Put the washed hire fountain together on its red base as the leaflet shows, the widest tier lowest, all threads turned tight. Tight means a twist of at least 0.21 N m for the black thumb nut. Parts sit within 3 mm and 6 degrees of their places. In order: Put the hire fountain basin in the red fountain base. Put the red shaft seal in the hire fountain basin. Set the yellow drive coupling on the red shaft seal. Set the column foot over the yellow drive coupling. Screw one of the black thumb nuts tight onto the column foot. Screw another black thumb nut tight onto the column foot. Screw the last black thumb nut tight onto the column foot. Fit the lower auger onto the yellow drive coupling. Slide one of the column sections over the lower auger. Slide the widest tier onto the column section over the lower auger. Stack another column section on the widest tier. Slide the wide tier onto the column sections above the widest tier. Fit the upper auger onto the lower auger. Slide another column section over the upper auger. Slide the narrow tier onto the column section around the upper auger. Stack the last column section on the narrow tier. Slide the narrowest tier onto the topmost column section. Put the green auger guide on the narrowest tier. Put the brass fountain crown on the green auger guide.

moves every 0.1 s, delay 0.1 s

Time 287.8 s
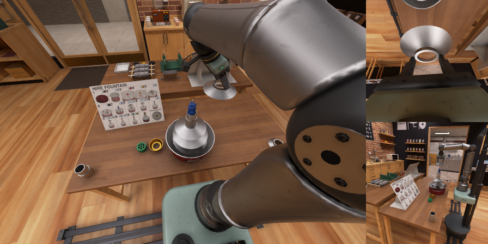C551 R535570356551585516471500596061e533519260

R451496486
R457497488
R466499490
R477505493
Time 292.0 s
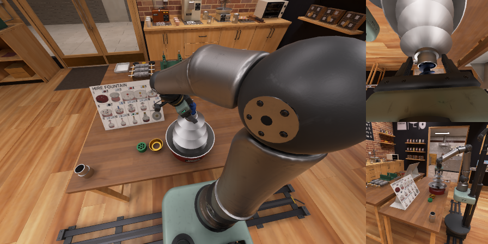C551 R510609348551585515471501596077e525520272

hold
hold
R500491500
R500481500
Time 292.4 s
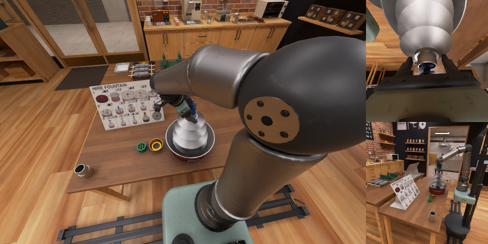C551 R510609348551585515471501596077e525520271

R500471500
R500465500
R500462500
R500462500500501501500
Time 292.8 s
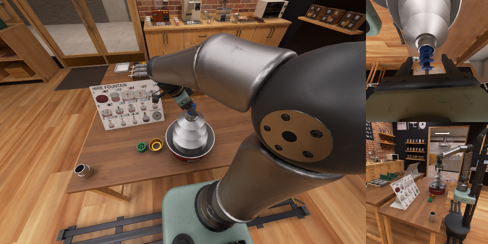C551 R510595348551585515471501596077e528519268

R498464500500502502500
R495468499500502503500
R487482496501503503500
R477497492501503504497
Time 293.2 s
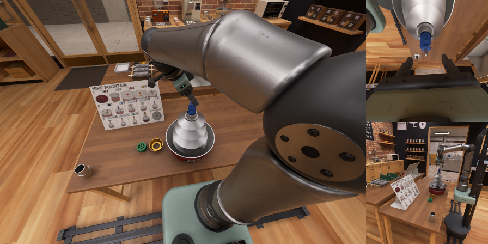C551 R508581348548587514474499596077e529519264

R464511489500503504500
R456519486500504505500
R452523485501504505500
R452523484501504506500
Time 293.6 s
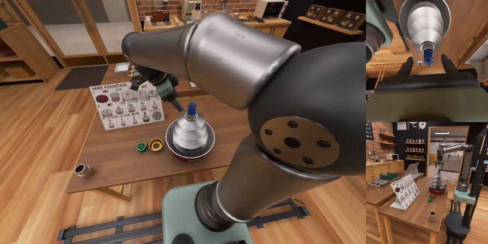C551 R492586342543589512479497598074e527519267

R452523484500504506500
R452523485500504506497
R451523485500505506500
R451523484500505506500
